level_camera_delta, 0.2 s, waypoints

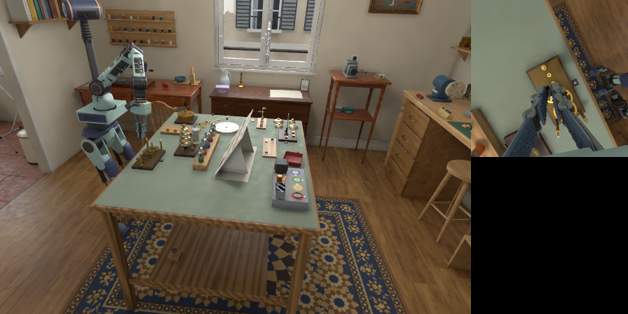R -511 695 1444, -7 99 -15, -94 -1 34, 11. Base. Camera 890, 1 50 87, 100 -2 0

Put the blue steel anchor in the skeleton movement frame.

R495537483499509500489 B500500500
